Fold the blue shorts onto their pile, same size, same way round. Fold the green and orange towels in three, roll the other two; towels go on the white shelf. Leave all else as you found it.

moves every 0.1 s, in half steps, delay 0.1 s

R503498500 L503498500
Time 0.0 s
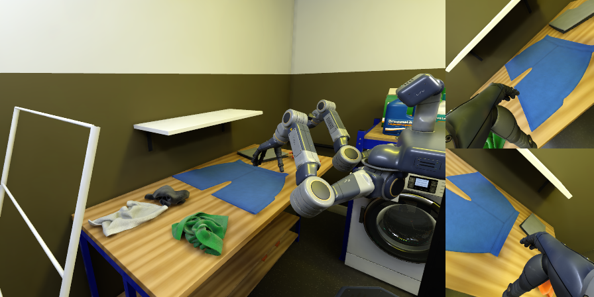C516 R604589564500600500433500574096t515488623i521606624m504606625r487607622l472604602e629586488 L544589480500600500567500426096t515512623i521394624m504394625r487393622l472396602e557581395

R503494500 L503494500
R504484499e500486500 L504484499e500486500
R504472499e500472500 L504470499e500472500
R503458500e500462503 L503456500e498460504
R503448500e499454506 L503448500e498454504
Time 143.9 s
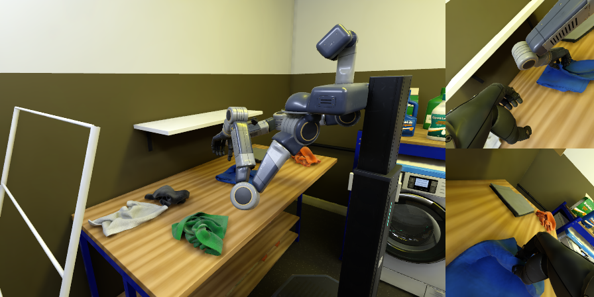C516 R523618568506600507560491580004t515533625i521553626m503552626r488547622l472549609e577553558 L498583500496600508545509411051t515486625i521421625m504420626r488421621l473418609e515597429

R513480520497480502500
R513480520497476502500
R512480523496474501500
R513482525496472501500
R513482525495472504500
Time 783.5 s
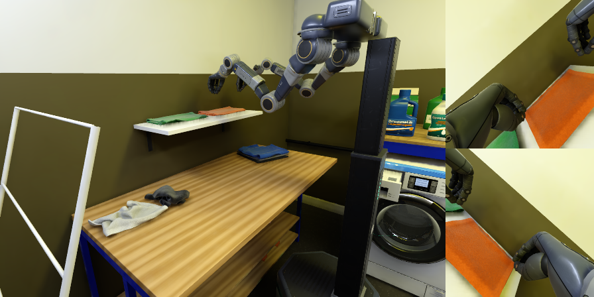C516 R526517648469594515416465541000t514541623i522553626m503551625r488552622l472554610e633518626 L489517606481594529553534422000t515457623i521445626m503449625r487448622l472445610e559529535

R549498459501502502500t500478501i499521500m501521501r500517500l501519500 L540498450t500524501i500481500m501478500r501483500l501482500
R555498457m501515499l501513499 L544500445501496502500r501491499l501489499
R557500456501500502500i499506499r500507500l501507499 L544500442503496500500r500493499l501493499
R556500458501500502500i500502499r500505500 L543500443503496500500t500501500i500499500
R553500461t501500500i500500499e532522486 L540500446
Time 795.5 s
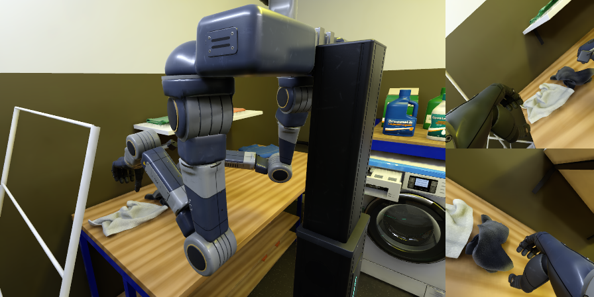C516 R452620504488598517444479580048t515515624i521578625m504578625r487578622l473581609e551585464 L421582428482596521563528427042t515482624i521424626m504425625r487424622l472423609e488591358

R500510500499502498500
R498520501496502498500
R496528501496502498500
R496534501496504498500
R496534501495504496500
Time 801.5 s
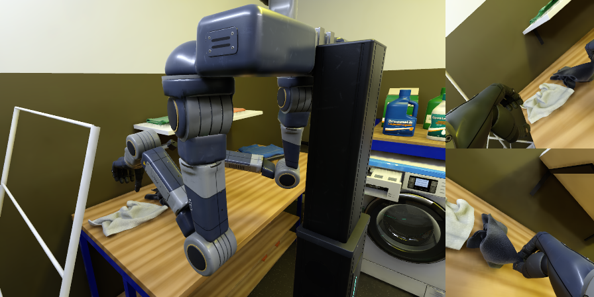C516 R459616501485597520441475577000t515540625i519553626m505551625r487547621l473549609e558589453 L421582428482596521563528427042t515482624i521424626m504425625r487424622l472423609e488591358

R523478488
R517484490501496502500
R508492494503498500500
R503498498
R502500499500500500500
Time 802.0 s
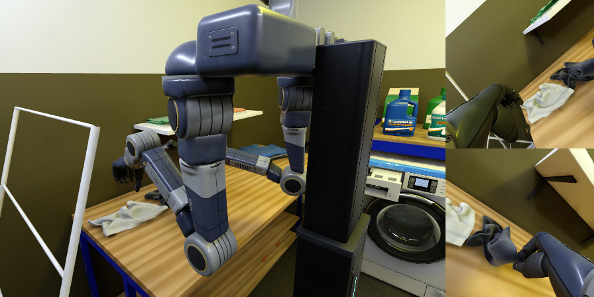C516 R462613499483596522440472575000t515540625i519553626m505551625r487547621l473549609e560590445 L421582428482596521563528427042t515482624i521424626m504425625r487424622l472423609e488591358

hold
hold
hold
hold
hold
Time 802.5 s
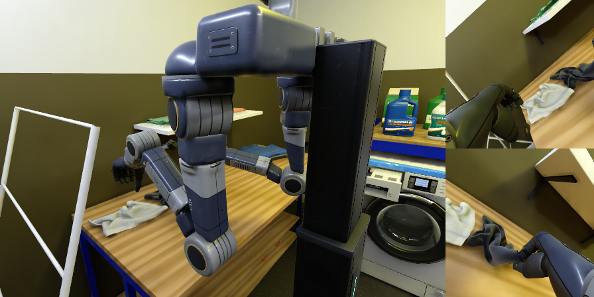C516 R462613499483596521440473575000t515540625i519553626m505551625r487547621l473549609e560590445 L421582428482596521563528427042t515482624i521424626m504425625r487424622l472423609e488591358

hold
hold
hold
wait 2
R509484496502498503500
R515466494505494504500
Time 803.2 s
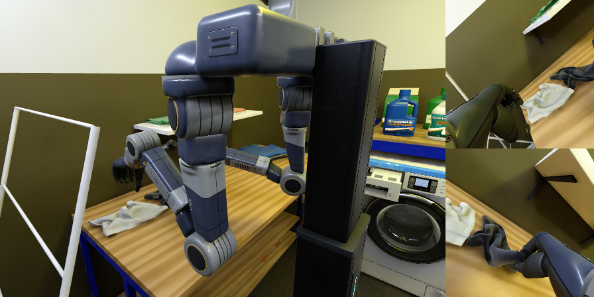C516 R463612499482596522439472574000t515540625i519553626m505551625r487547621l473549609e560590443 L421582428482596521563528427042t515482624i521424626m504425625r487424622l472423609e488591358

R523452491506490505500
R529440489508488507500
R529430489510488510500
R523424488510488510500
R517422490509488508500
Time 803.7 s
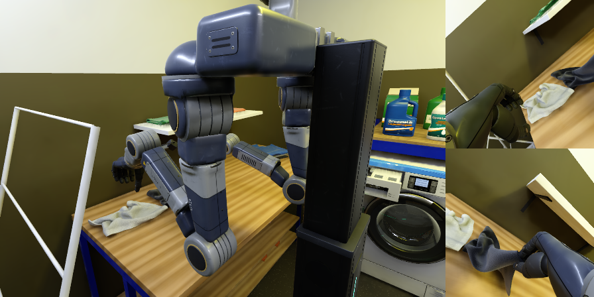C516 R469594496473592527435462565000t515540625i519553626m505551625r487547621l473549609e559590426 L421582428482596521563528427042t515482624i521424626m504425625r487424622l472423609e488591358

R513422490507488510500
R510422493507488510500
R506422491507488510500
R504422489507490510500
R504420489507490510500
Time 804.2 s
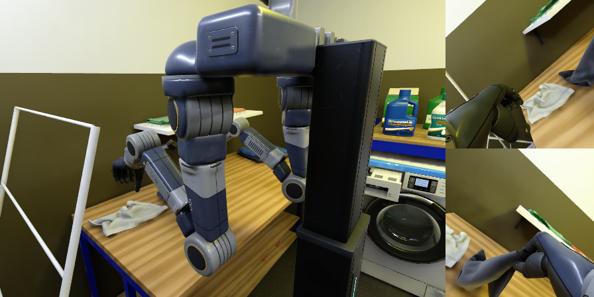C516 R470573494462587530432451555000t515540625i519553626m505551625r487547621l473549609e560591435 L421582428482596521563528427042t515482624i521424626m504425625r487424622l472423609e488591358

R502420489507490510500e506494592
R499420488506490511500
R498420487506490511500
R496420485507488510500
R494420485507490510500
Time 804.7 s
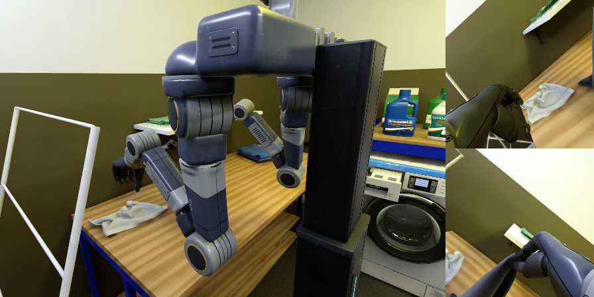C516 R469550491451581531432442544000t515540625i519553626m505551625r487547621l473549609e560586461 L421582428482596521563528427042t515482624i521424626m504425625r487424622l472423609e488591358

R491420484506490511500
R490424483504490509500
R488430484506492508500e470450577
R489442486506492508500e476456558
R493458490504494505500e479470535
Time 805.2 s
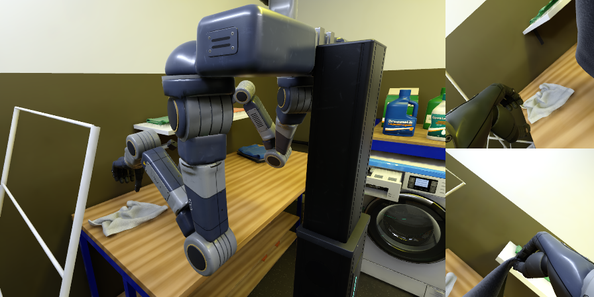C516 R466531487442575531433434535000t515540625i519553626m505551625r487547621l473549609e552574483 L421582428482596521563528427042t515482624i521424626m504425625r487424622l472423609e488591358

R497478492
R500492497501500502500
hold
hold
hold
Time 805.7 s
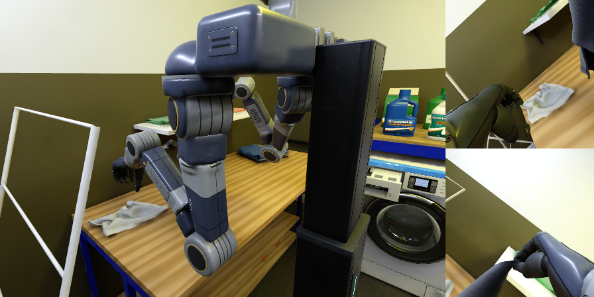C516 R465528487440574531434433534000t514540625i519553626m505551625r487547621l473549609e550572485 L421582428482596521563528427042t515482624i521424626m504425625r487424622l472423609e488591358

hold
R500496497 L502496499
R502486496e498486501 L502486499e498488501
R502472496e500472500 L502472499e500470500
R503458498e500458503 L500458497e500460503
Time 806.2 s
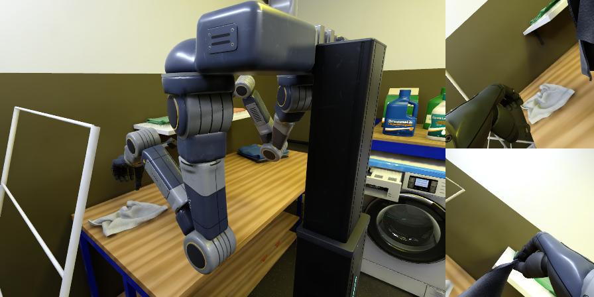C516 R465525487441574531434433534000t514540625i519553626m505551625r487547621l473549609e550569485 L421579428482596521563528427042t515482624i521424626m504425625r487424622l472423609e488588358

R503448498e493448510 L503448498e494458509
R502448499e493450510 L502450499e494460509
R499456498e497458502 L500458500e498460504
R502462499e500462497 L500462497e500460500
R503460498e500462500 L500460497e500460500
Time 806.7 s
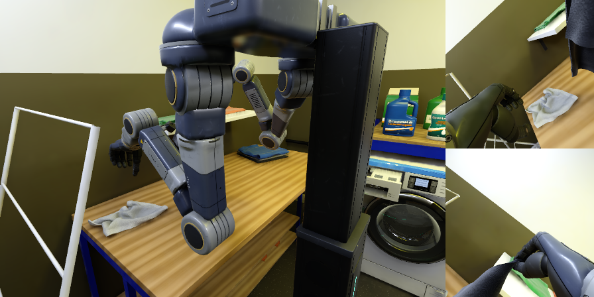C516 R465512487441574531434433534000t514540625i519553626m505551625r487547621l473549609e549556487 L421566428482596521563528427042t515482624i521424626m504425625r487424622l472423609e487576360

R502460496e500462497 L503460498e500460500
R500460497e500462497 L502460499e500460500
R502460499e502460499 L502460499e500460500
R502466499e505466494 L502466499e502460496
R502478496e508478487 L500478497e506466491
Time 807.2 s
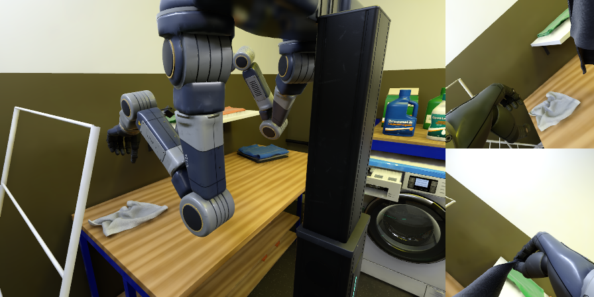C516 R465502487441574531434433534000t514540625i519553626m505551625r487547621l473549609e549546486 L421555428482596521563528427042t515482624i521424626m504425625r487424622l472423609e488565359

hold
hold
R502498499
hold
hold
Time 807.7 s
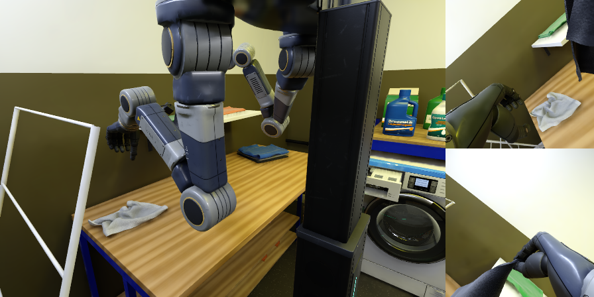C516 R465501487441574531434433534000t514540625i519553626m505551625r487547621l473549609e550545485 L421555428482596521563528427042t515482624i521424626m504425625r487424622l472423609e488563358

hold
hold
hold
hold
hold
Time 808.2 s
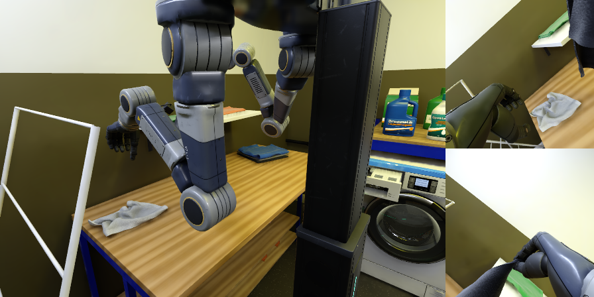C516 R465501487441574531434433534000t514540625i519553626m505551625r487547621l473549609e550545485 L421554428482596521563528427042t515482624i521424626m504425625r487424622l472423609e488563358

hold
hold
hold
hold
hold
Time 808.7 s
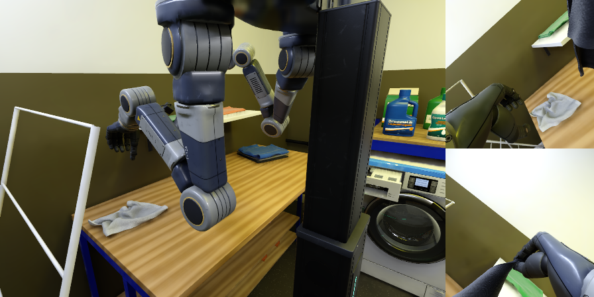C516 R465501487441574531434433534000t514540625i519553626m505551625r487547621l473549609e550545485 L421554428482596521563528427042t515482624i521424626m504425625r487424622l472423609e488563358

hold
hold
hold
hold
hold
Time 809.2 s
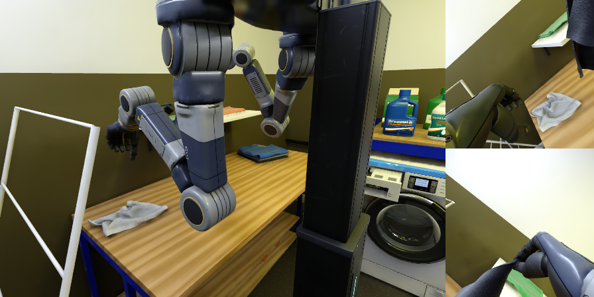C516 R465501487441574531434433534000t514540625i519553626m505551625r487547621l473549609e550545485 L421554428482596521563528427042t515482624i521424626m504425625r487424622l472423609e488563358

hold
hold
hold
hold
hold
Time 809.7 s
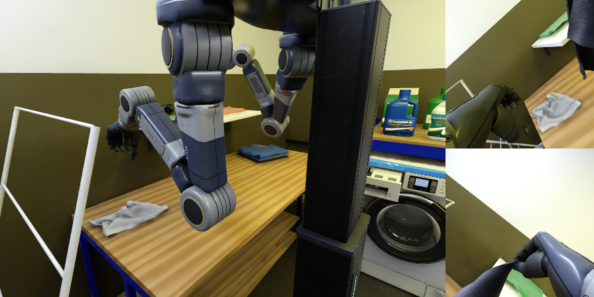C516 R465501487441574531434433534000t514540625i519553626m505551625r487547621l473549609e550545485 L421554428482596521563528427042t515482624i521424626m504425625r487424622l472423609e488563358

hold
hold
hold
hold
hold
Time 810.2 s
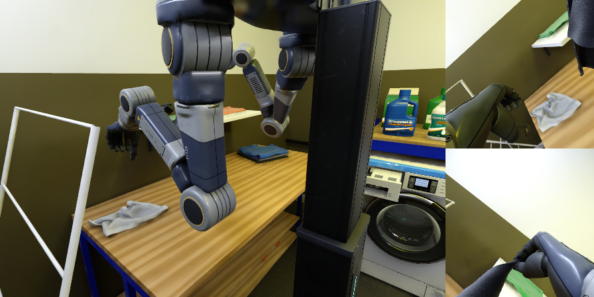C516 R465501487441574531434433534000t514540625i519553626m505551625r487547621l473549609e550545485 L421554428482596521563528427042t515482624i521424626m504425625r487424622l472423609e488563358

hold
hold
hold
hold
hold
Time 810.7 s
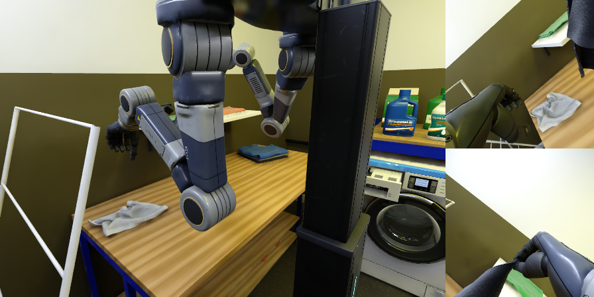C516 R465501487441574531434433534000t514540625i519553626m505551625r487547621l473549609e550545485 L421554428482596521563528427042t515482624i521424626m504425625r487424622l472423609e488563358

hold
hold
hold
hold
hold
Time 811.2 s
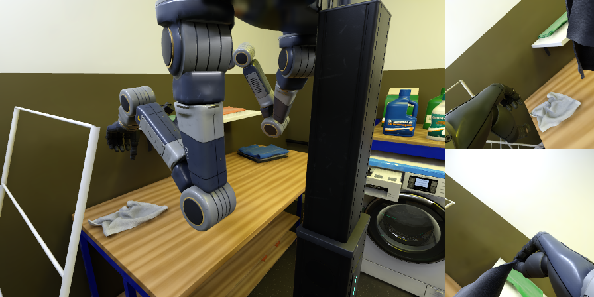C516 R465501487441574531434433534000t514540625i519553626m505551625r487547621l473549609e550545485 L421554428482596521563528427042t515482624i521424626m504425625r487424622l472423609e488563358

hold
hold
hold
hold
hold
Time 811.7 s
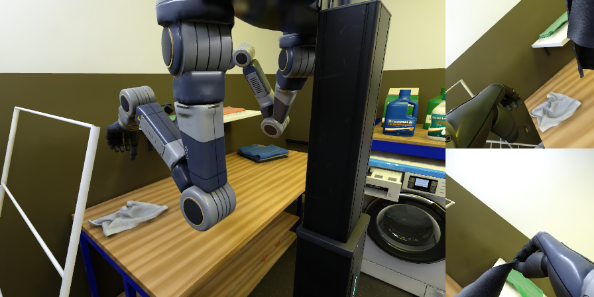C516 R465501487441574531434433534000t514540625i519553626m505551625r487547621l473549609e550545485 L421554428482596521563528427042t515482624i521424626m504425625r487424622l472423609e488563358

hold
hold
hold
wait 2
B500498500
B498492500
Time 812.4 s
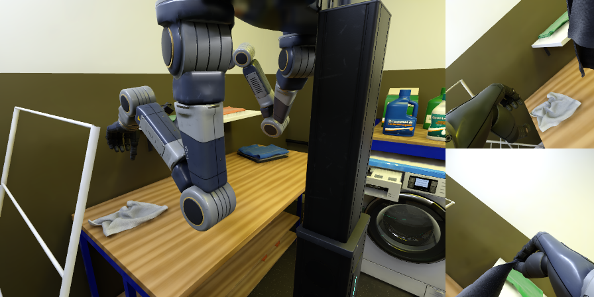C516 R465501487441574531434433534000t514540625i519553626m505551625r487547621l473549609e550545485 L421554428482596521563528427042t515482624i521424626m504425625r487424622l472423609e488563358

B497484500
B495476500
B494469500
B493462500
B492455499
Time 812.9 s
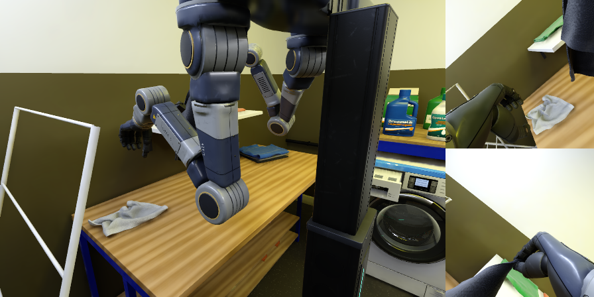C516 R477500496441574531434433534000t514540625i519553626m505551625r487547621l473549609e562545494 L432554437482596521563528427042t515482624i521424626m504425625r487424622l472423609e500563367

B490450499
B489446500
B489443500
L504498499 B488440500
B488437499
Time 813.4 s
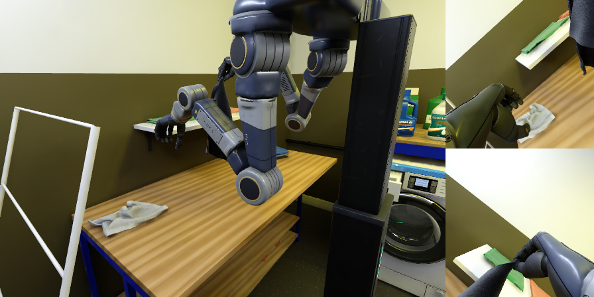C516 R501501515441574531434433534000t514540625i519553626m505551625r487547621l473549609e586545513 L457554456482596521563528427042t515482624i521424626m504425625r487424622l472423609e524563386

B488436499
B488436500
B488437500
B488439500
B488442499
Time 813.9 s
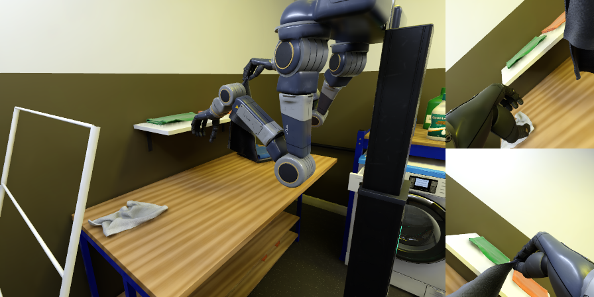C516 R530501538441574531434433534000t514540625i519553626m505551625r487547621l473549609e615545536 L486554479482596521563528427042t515482624i521424626m504425625r487424622l472423609e553563409

B489445499
B491450500
B492456500
B492462500
B494468500
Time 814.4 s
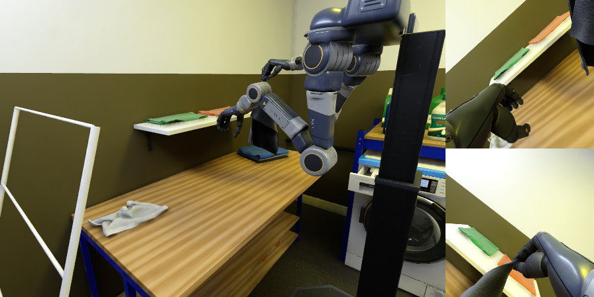C516 R552501555441574531434433534000t514540625i519553626m505551625r487547621l473549609e636545552 L508554496482596521562528427042t515482624i521424626m504425625r487424622l472423609e574563425

B495475500
B497483500
B498491500
hold
hold
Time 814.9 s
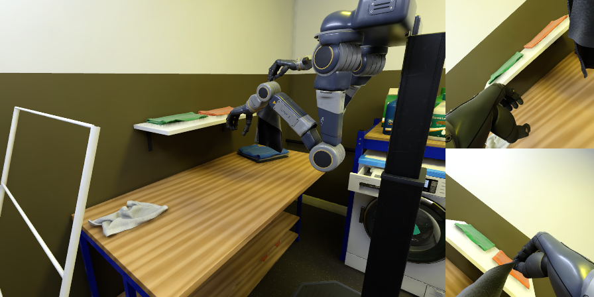C516 R559501560441574531434433534000t514540625i519553626m505551625r487547621l473549609e643545557 L514554501482596521563528427042t515482624i521424626m504425625r487424622l472423609e581563431

hold
hold
hold
hold
hold
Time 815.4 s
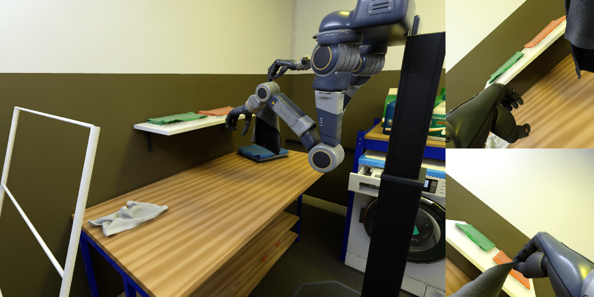C516 R558501559441574531434433534000t514540625i519553626m505551625r487547621l473549609e643545557 L514554501482596521563528427042t515482624i521424626m504425625r487424622l472423609e581563430

hold
hold
hold
hold
hold
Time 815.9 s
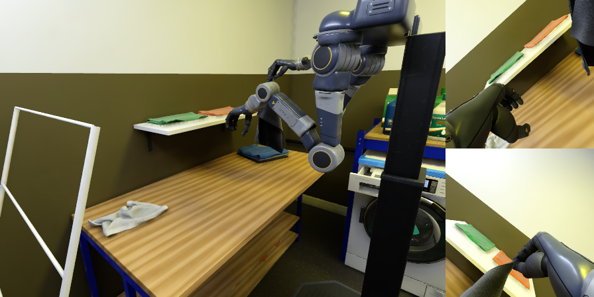C516 R558501559441574531434433534000t514540625i519553626m505551625r487547621l473549609e643545557 L514554501482596521563528427042t515482624i521424626m504425625r487424622l472423609e581563430

hold
hold
hold
hold
hold
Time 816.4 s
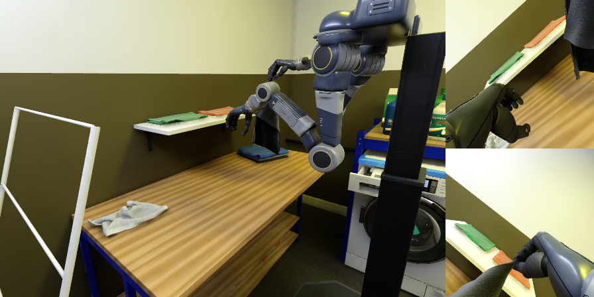C516 R558501559441574531434433534000t514540625i519553626m505551625r487547621l473549609e643545557 L514554501482596521563528427042t515482624i521424626m504425625r487424622l472423609e581563430

hold
hold
hold
hold
hold
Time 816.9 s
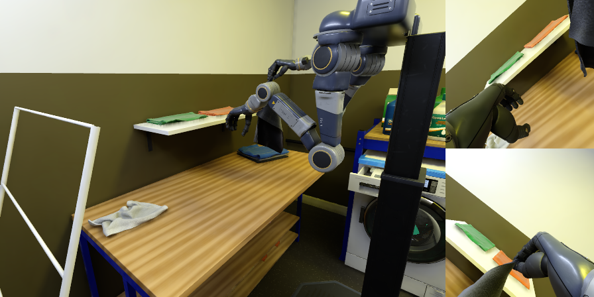C516 R558501559441574531434433534000t514540625i519553626m505551625r487547621l473549609e643545557 L514554501482596521563528427042t515482624i521424626m504425625r487424622l472423609e581563430

hold
hold
hold
hold
hold
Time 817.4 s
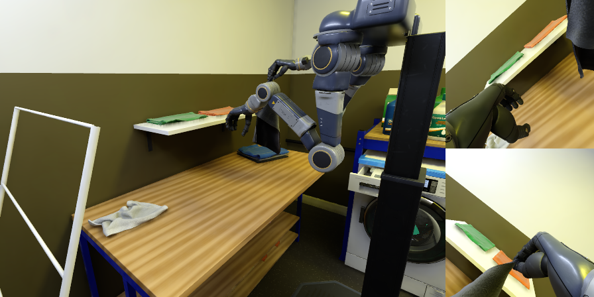C516 R558501559441574531434433534000t514540625i519553626m505551625r487547621l473549609e643545557 L514554501482596521563528427042t515482624i521424626m504425625r487424622l472423609e581563430

hold
hold
hold
hold
hold
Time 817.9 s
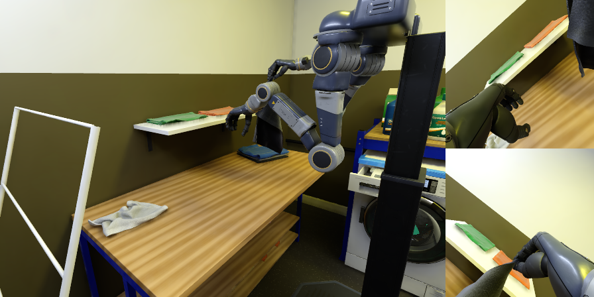C516 R558501559441574531434433534000t514540625i519553626m505551625r487547621l473549609e643545557 L514554501482596521563528427042t515482624i521424626m504425625r487424622l472423609e581563430

hold
hold
hold
hold
hold
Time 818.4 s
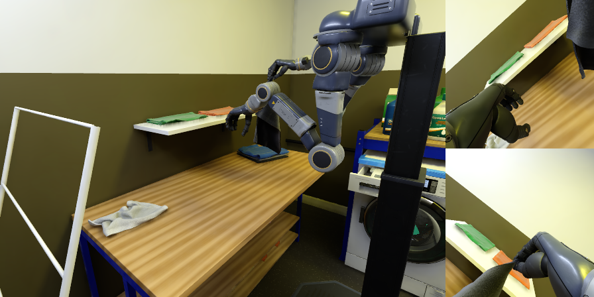C516 R558501559441574531434433534000t514540625i519553626m505551625r487547621l473549609e643545557 L514554501482596521563528427042t515482624i521424626m504425625r487424622l472423609e581563430

hold
hold
hold
hold
hold
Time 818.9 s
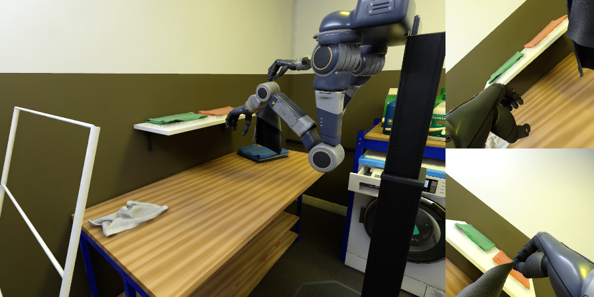C516 R558501559441574531434433534000t514540625i519553626m505551625r487547621l473549609e643545557 L514554501482596521563528427042t515482624i521424626m504425625r487424622l472423609e581563430

hold
hold
hold
hold
hold
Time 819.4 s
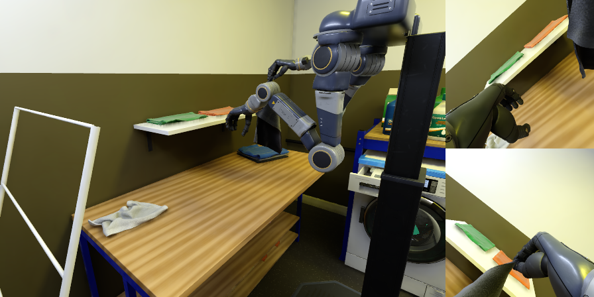C516 R558501559441574531434433534000t514540625i519553626m505551625r487547621l473549609e643545557 L514554501482596521563528427042t515482624i521424626m504425625r487424622l472423609e581563430

hold
hold
hold
hold
hold
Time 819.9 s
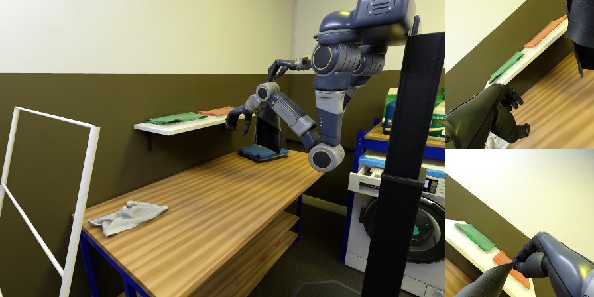C516 R558501559441574531434433534000t514540625i519553626m505551625r487547621l473549609e643545557 L514554501482596521563528427042t515482624i521424626m504425625r487424622l472423609e581563430

hold
hold
hold
hold
hold
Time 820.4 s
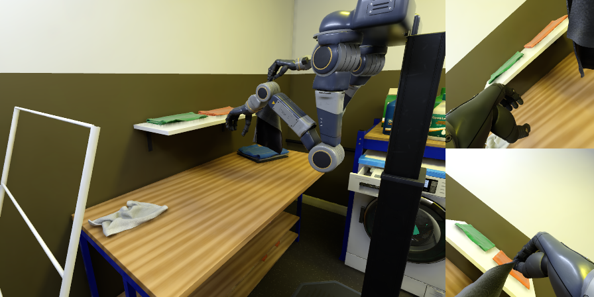C516 R558501559441574531434433534000t514540625i519553626m505551625r487547621l473549609e643545557 L514554501482596521563528427042t515482624i521424626m504425625r487424622l472423609e581563430

hold
hold
hold
hold
hold
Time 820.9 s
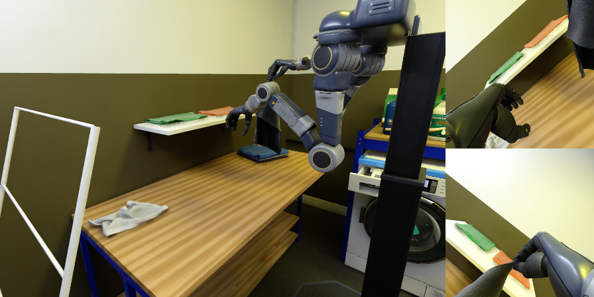C516 R558501559441574531434433534000t514540625i519553626m505551625r487547621l473549609e643545557 L514554501482596521563528427042t515482624i521424626m504425625r487424622l472423609e581563430

hold
hold
hold
hold
hold
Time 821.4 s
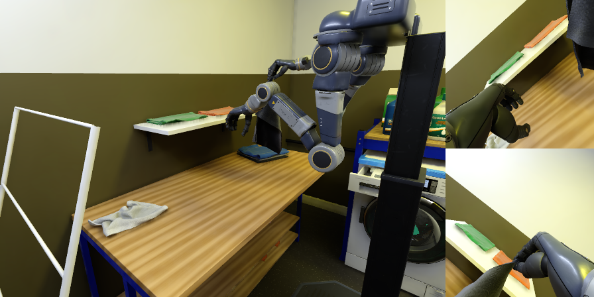C516 R558501559441574531434433534000t514540625i519553626m505551625r487547621l473549609e643545557 L514554501482596521563528427042t515482624i521424626m504425625r487424622l472423609e581563430

hold
hold
hold
hold
R502498499500496500500 L502498499502502496500t500503500i500498499m500497500r500498500l500497500
R503498498500490500500 L503496498504502492500t500504500i500496499m500496500r500496500l500496500
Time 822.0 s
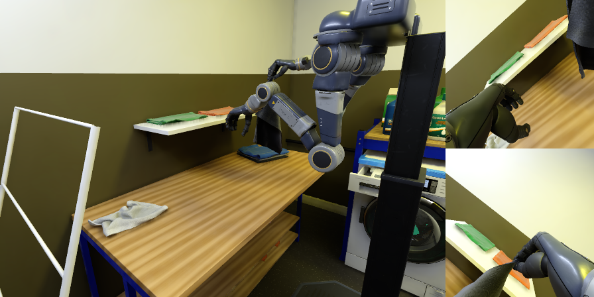C516 R558501559441574531434433534000t514540625i519553626m505551625r487547621l473549609e643545557 L514554501483596521562527427042t515482624i521424626m504425625r487424622l472422609e580563431

R503500498500484500500 L503494498508504487500
R504500499500480500500 L504492499510504483500l500498500
R504498499500478500500 L507492500509506481500
R504498499500476500500 L510492500509506478500
R504498499500474500500 L507492500511506477500
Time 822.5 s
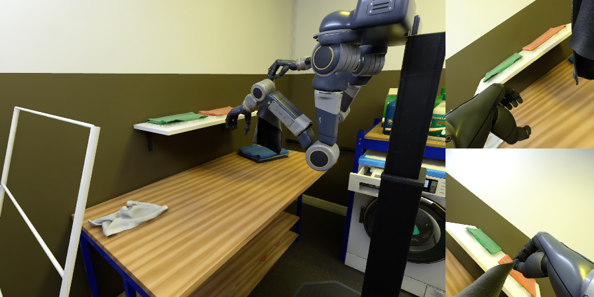C516 R558501559437575520429433522000t515540625i519553626m505551625r487547621l473549609e650546556 L516553501498596529563523426050t515485624i521420625m504421625r487420622l472418609e578563436

R504498499501474502500 L508492501511506477500
R503498498501476502500 L508492501509506478500
R505498496498476501500 L510492503510508480500
R505498496498474501500 L510494503512506479500
R504500499500474500500 L512494503511506477500
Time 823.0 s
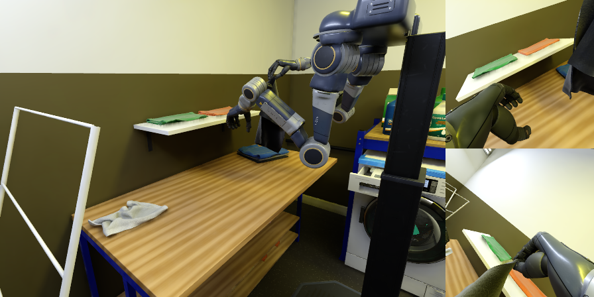C516 R559501558433574504426433505000t514540625i519553626m505551625r487547621l473549609e654546556 L519551503520591537562517424050t515485624i521420625m504421625r487420622l472418609e574562441

R504500499500476500500 L512494503509506478500
R503498498500476500500 L511494504510506480500
R502498496500476500500e504486515 L511492504512506479500
R505498496500474500500 L512494506511506477500
R505498496500474500500 L514496505511508477500
